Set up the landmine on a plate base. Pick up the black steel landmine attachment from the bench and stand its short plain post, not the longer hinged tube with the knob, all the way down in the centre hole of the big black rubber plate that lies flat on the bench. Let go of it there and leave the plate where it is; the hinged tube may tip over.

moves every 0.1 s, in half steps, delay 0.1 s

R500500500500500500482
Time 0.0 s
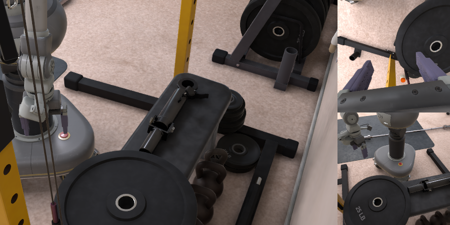C543 R432742483500600500599500515094e430606517

R505502506497494500500
R515508516494486499500
R529518534490472497500
R545528548486458495500
R557536564482444493500
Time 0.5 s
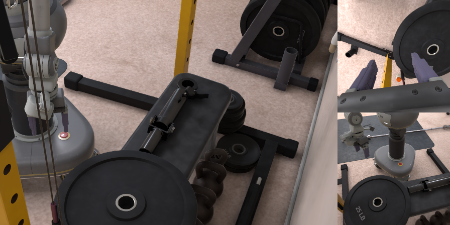C543 R435744486501600497597500525076e430606518

R570542577479432493500
R577548587477426493500
R584550592475422494500
R586550595475422494500
R588550597474422495500
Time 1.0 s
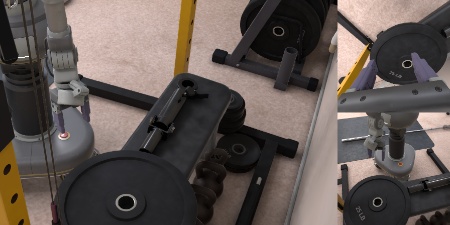C543 R450754503510598483572504569076e433611516

R586550595474422495500
R586552595475422497500
R585552596473422498500
R583552598473422498500
R583550598473424501500
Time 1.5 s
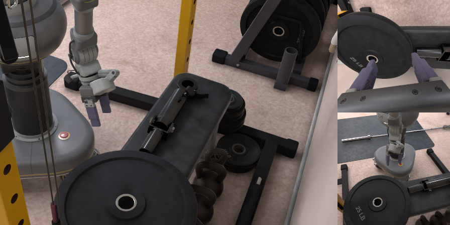C543 R468765523525593475524520595076e452625525

R583550598473424501500e592568609
R584550599471426502500e583564618
R584550599471426502500e573564623
R584550599472428504500e564560635
R583550598472430504500e553556641
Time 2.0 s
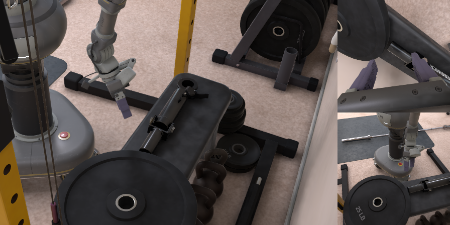C543 R486776544538589474471539587076e471639548

R582550599471432505500e541558645
R582550599471434505500
R575548594472438506500
R568542584475444507500
R555534568478454504500
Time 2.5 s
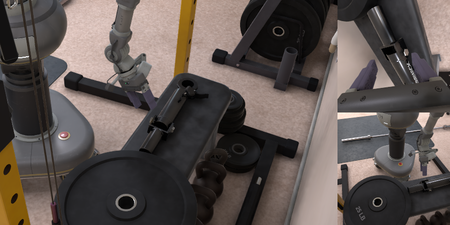C543 R503787564547585477433552553076e480652578

R543526553484464502500
R527516535491476502500
R515506519496488501500
R506502508
R501500502
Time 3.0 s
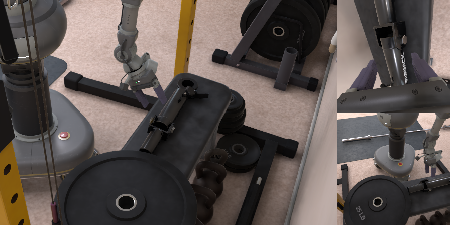C543 R510792573550584479423554533076e479658593

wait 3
R502500499
R508510501
R517522502
R527536502
R536548500
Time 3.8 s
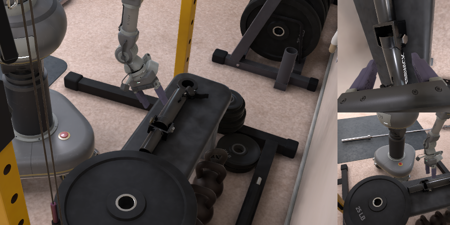C543 R512793573550584479423554533076e479660593

R539554495
R537554492
R530546490
R524538492500498500490
R519532492
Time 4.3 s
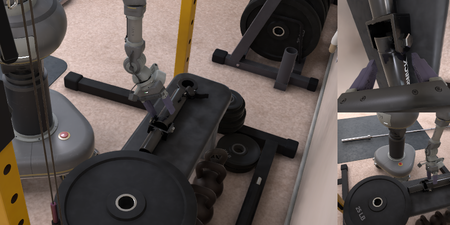C543 R519804572550584479423554533076e477671593

R515526493
R509518495
hold
hold
R500500500500500500460
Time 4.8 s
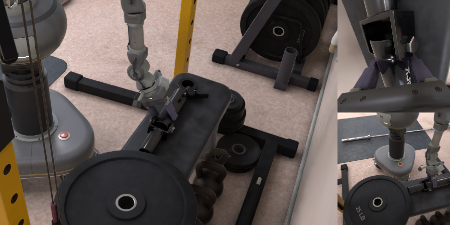C543 R522809571550584479422554532066e476677592

R500500500500500500460
R498500501500500500490
R500500500500500500490
R500500500500500500490
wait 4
R499488498
R499474498499500498500
R498454497
R502434496499502496500
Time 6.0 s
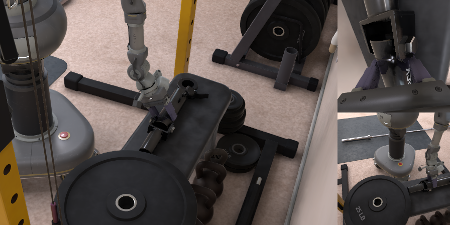C543 R522809571550584479422554532061e476677592

R500424497499502493500
R502420499e514424495
R498408497498500494500e512412496
R499406496498500494500
R495410491498500494500
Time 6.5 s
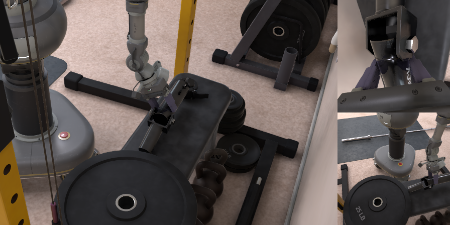C543 R521796570551583479423555532061e479664592

R495420484497500492500
R489434473497500492500
R486444463495500491500
R482458453495502491500
R481468449497502490500
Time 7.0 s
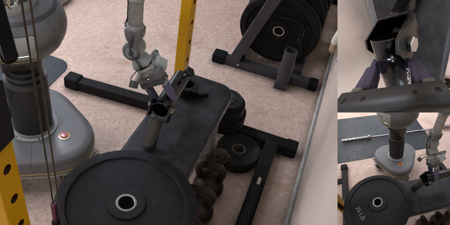C543 R520782566554581478425558531061e480650589

R480476448
R478478446497500490500
R478472449
R482462453497500490500
R486442465497500492500
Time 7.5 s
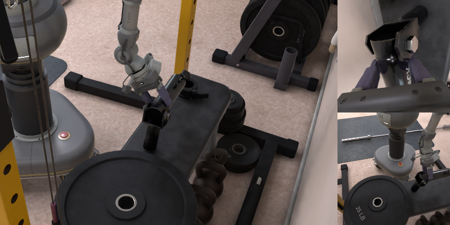C543 R515778555557578476428562531061e480648581

R490428477
R492418486
R491420492
R492428493
R495442496
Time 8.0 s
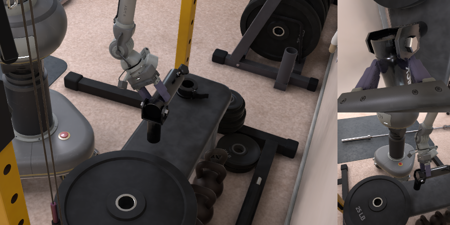C543 R513767550559577476429564530061e479638577

R498460497
hold
hold
hold
hold
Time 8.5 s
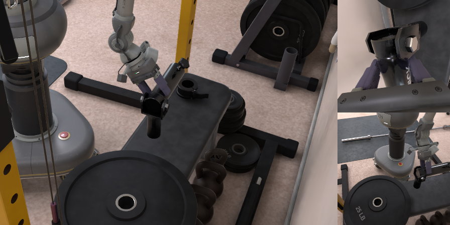C543 R513761549559577476429564530061e477632576

hold
hold
hold
R497484502
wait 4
R493486491499500498500
R490484477500502500500
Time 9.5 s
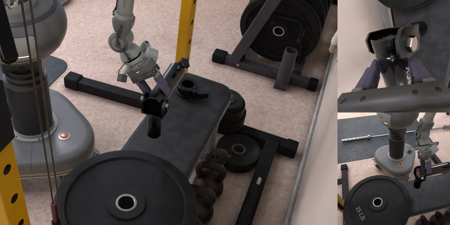C543 R513761549559577476429564530061e477632577

R485484458
R483484445499504498500
R477486432
R475486418498504497500e484492434
R471484404498504497500
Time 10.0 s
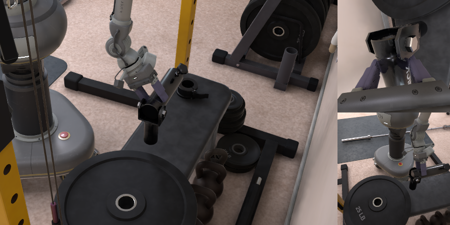C543 R510760539558578476429563532061e476631569

R468484390499506498500
R464482381499506498500
R462482375499508498500
R462482373
R463484374498508497500
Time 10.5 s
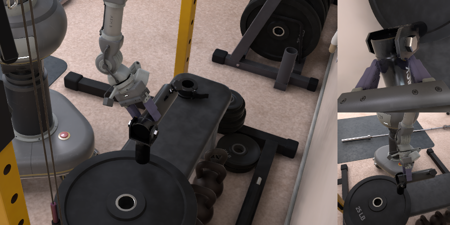C543 R504760515556578474430562535061e471631550

R463486380
R464490389496506498500
R468492400496506498500
R474494414
R478496429498504497500
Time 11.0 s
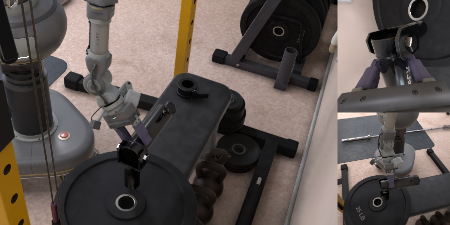C543 R498761490555578471431562537061e461633533

R482496443
R485494458
R488490471498502497500
R491488485
hold
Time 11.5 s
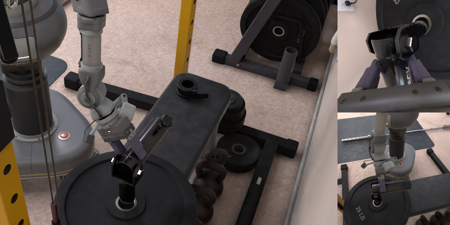C543 R495763479555578470432562539061e456637525

R497486500
hold
R498486501498500497500
hold
R498486501
R497490500498500497500
R496494498
R496496498
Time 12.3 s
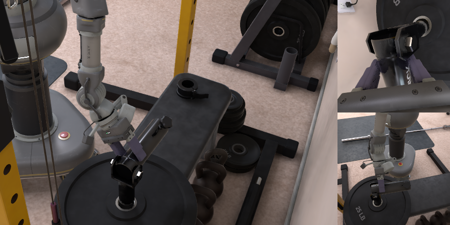C543 R495763478555578470432563539061e456638525

R496494498498500497500
R496492501
R496492501
R496492501
hold
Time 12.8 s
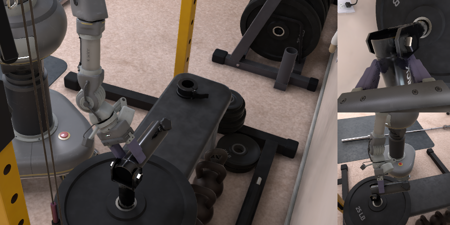C543 R495765478555578470433563538061e456640524

R497490502
hold
R498490501
R497490500
R497492500
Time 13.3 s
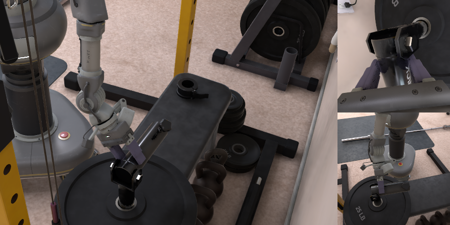C543 R495766478555578470432563538061e456641524

R497496502
R497486502
hold
hold
hold
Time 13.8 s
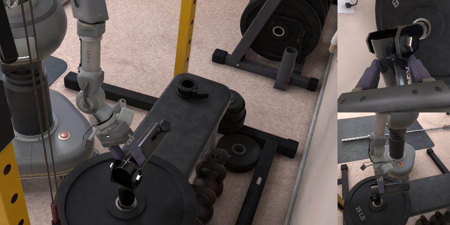C543 R494766478555577469432563538061e456641524

hold
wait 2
R498480501
R498474501
R498468501
R497466502
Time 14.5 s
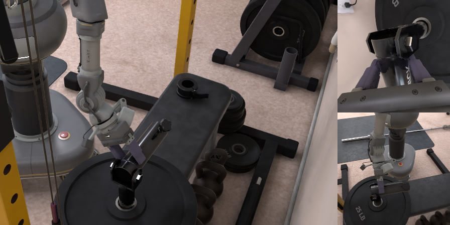C543 R495765477555578470432563539061e455640524

R497472502
hold
hold
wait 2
R496490501
R496494501
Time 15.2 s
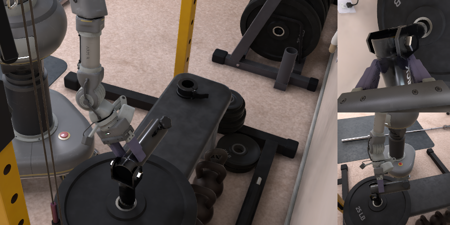C543 R495763478555578470432563538061e455638524

R493496501
R493494501
R493492501
R493492501
R496492501
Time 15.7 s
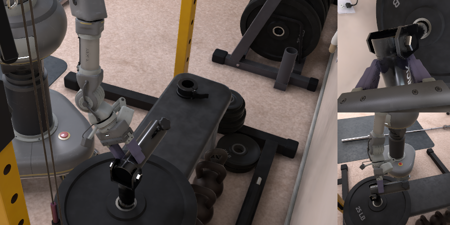C543 R494765477555578470432563538061e455639524

R496490501
R497490502
R497490502
R497490502
R498490501
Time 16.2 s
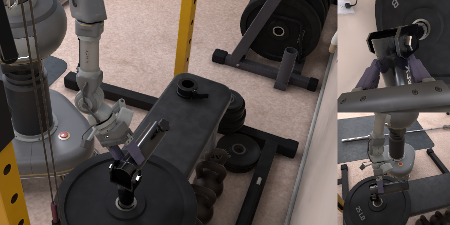C543 R494766477555578470432563538061e455640523

R498492501
R498494501
R497486502
hold
hold
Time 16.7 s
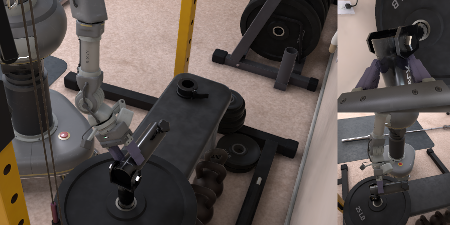C543 R494766477555578469432563538061e456641524

hold
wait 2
R498480501
R498474501
R498466501
R496466501
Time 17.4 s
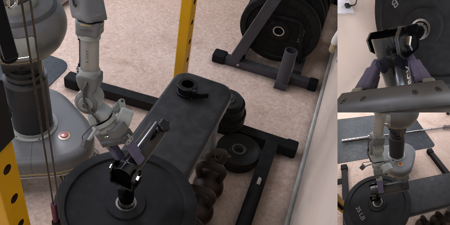C543 R494765477555578470432563539061e455640523

R496472501
hold
hold
hold
hold
R497490502
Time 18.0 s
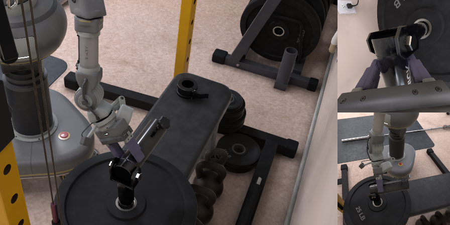C543 R494763477555578470432563538061e455637523

R497494502
R497496502
R497494502
R497492502
R497492502
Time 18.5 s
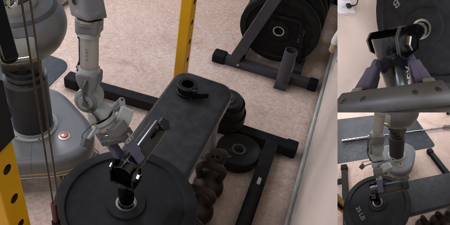C543 R494764477555578470432563538061e455639523

R496492501
hold
R496490501
hold
R498490501
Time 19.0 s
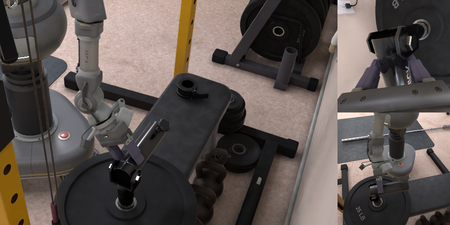C543 R494765477555578470432563538061e455640523

R498490501
R497492502
R497492502
R498494504
R500496503
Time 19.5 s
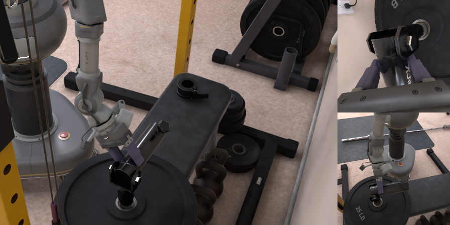C543 R494767477555578470432563538061e455641523

R498500504
R498500504
R498502504
R498500504
R498500504
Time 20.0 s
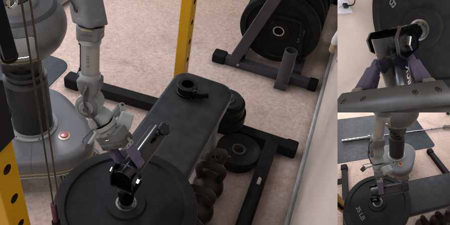C543 R494770477555578470432563538061e455644523

R498498504
R499500506
R499500506
R498500504
R500498503
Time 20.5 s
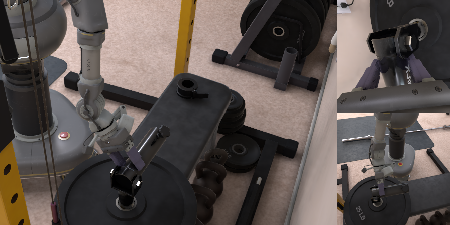C543 R494773478555578470432563538061e456647523

R498500501
R497500502
R497500502
R497500502
R498498501
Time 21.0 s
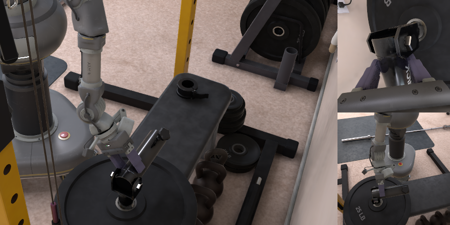C543 R495776478555578470432563538061e456650523

R497500502
R497498502
R497498502
R497486502
hold
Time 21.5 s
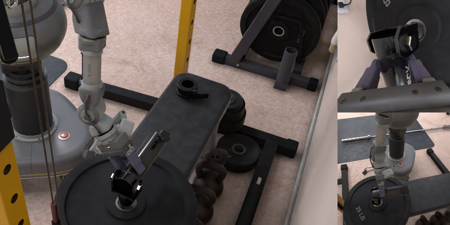C543 R495778478555577469432563537061e456652524

hold
hold
hold
hold
R499490506490500503500
R506504508483500511510
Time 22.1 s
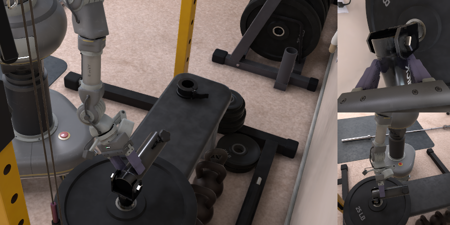C543 R495778478555578470432563538061e456652523

R507504509483500511507
hold
hold
R498494504
hold
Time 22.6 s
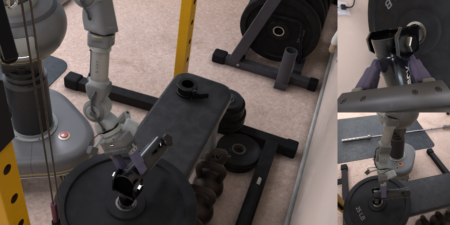C543 R496779479550578463429562533061e462654530

hold
hold
hold
hold
R498498501500500497509
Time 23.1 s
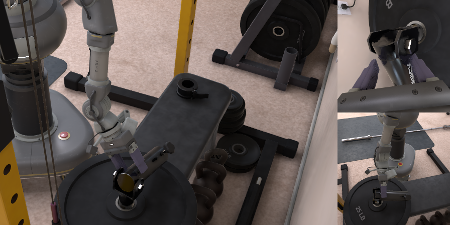C543 R495778479551578463429562533069e462653530

R500500503
R502498506
R499492511
R491482517
R477468526
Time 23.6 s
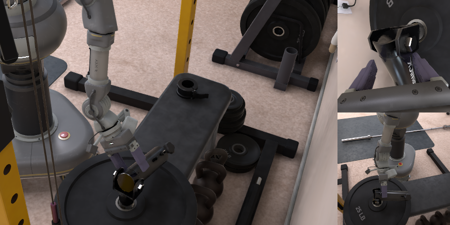C543 R496777480552577463430563533078e462653530

R469454532
R463440537
R457432539
R457432536
R459438532
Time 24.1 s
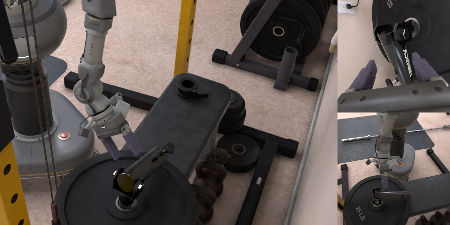C543 R489766487552577463430563533078e463642533

R466450524
R473462518
R484478512
hold
R497498502
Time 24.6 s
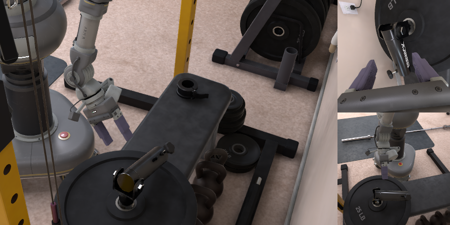C543 R483757491552577463430563533078e463631535

hold
hold
hold
hold
hold
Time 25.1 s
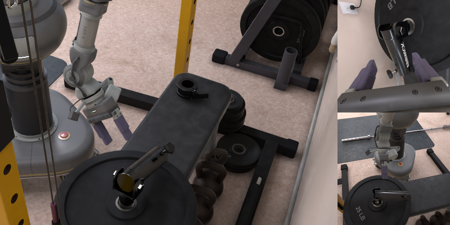C543 R482757491552577463430563533078e463631535

hold
hold
hold
hold
hold
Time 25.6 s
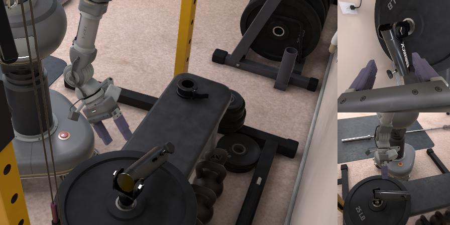C543 R482757491552577463430563533078e463631535

done
